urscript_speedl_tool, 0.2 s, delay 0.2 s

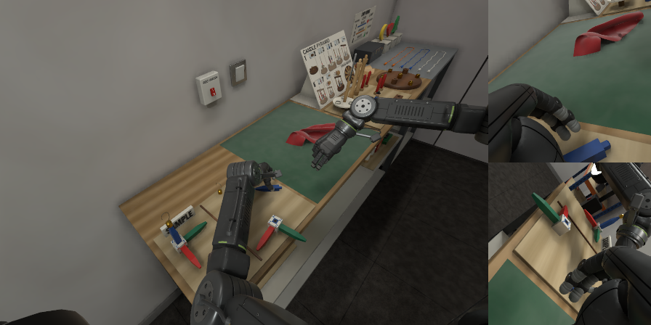R 213 515 542, -23 97 12, -77 -10 -62, 32, tips 12 17 105, 20 62 106, 6 62 105, -8 34 56, -18 33 50. L 50 560 511, 39 92 5, 0 5 -100, 31, tips 12 -17 105, 20 -61 106, 5 -61 105, -9 -34 55, -18 -33 50. Camera 1460, -5 67 74, 100 7 0

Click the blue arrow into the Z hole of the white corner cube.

speedl(in_tool([0.000, 0.000, 0.000, 0.00, 0.00, 0.00]), a=5) # right
rq_move(152) # right
set_thumb([0.000, 0.000, 0.000]) # right
set_index([0.000, 0.000, 0.000]) # right
set_middle([0.000, 0.000, 0.000]) # right
set_ring([0.000, 0.000, 0.000]) # right
set_little([0.000, 0.000, 0.000]) # right
speedl(in_tool([-0.007, 0.000, 0.040, 0.00, 0.00, 0.00]), a=5) # left
rq_move(156) # left
set_thumb([0.000, 0.000, 0.000]) # left
set_index([0.000, 0.000, 0.000]) # left
set_middle([0.000, 0.000, 0.000]) # left
set_ring([0.000, 0.000, 0.000]) # left
set_little([0.000, 0.000, 0.000]) # left
